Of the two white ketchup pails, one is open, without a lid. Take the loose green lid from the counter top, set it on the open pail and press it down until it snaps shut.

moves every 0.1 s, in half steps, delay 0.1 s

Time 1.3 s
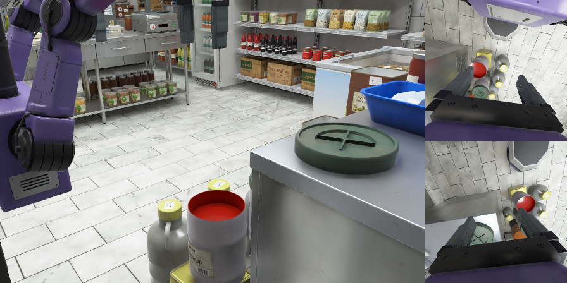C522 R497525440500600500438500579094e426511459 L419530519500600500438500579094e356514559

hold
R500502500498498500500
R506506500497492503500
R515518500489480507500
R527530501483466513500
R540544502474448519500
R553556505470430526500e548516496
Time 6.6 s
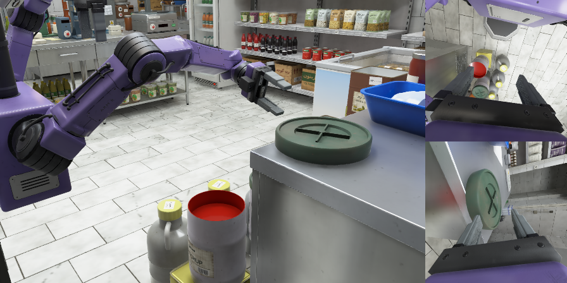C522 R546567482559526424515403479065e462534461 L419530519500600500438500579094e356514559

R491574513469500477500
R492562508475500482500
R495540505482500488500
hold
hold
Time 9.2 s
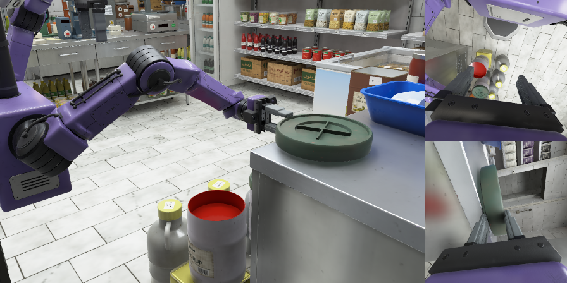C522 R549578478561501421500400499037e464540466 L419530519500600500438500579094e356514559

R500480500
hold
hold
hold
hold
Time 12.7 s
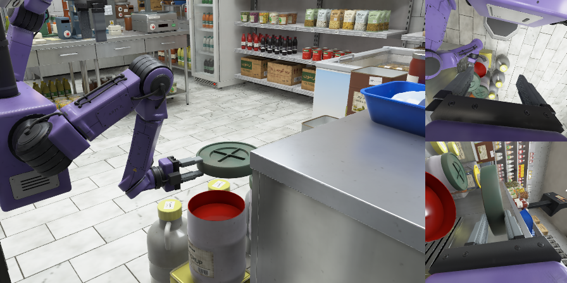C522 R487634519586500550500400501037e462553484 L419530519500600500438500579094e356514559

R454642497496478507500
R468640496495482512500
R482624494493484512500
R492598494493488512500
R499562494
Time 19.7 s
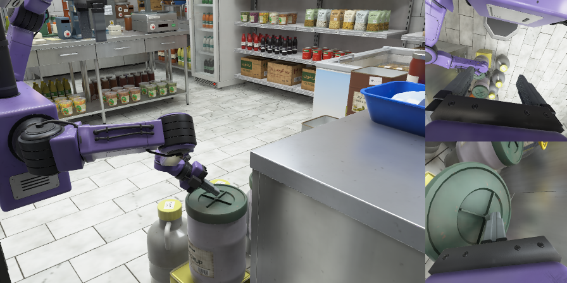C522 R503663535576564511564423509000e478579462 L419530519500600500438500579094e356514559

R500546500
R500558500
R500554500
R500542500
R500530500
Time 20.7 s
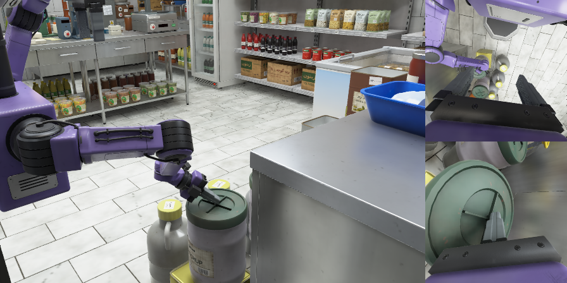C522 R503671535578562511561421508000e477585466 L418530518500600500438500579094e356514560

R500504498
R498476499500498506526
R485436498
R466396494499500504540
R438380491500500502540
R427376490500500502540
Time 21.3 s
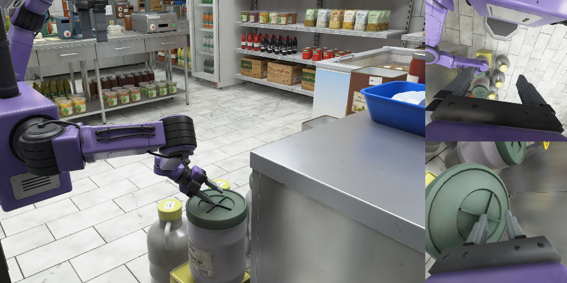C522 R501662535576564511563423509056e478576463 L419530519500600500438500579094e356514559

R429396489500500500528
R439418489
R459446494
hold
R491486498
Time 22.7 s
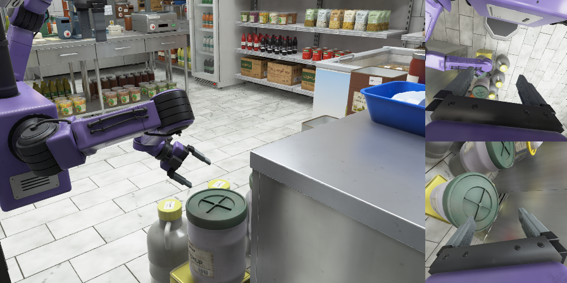C522 R488644533576564511563423509094e477565461 L419530519500600500438500579094e356514559

hold
hold
hold
hold
hold
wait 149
done
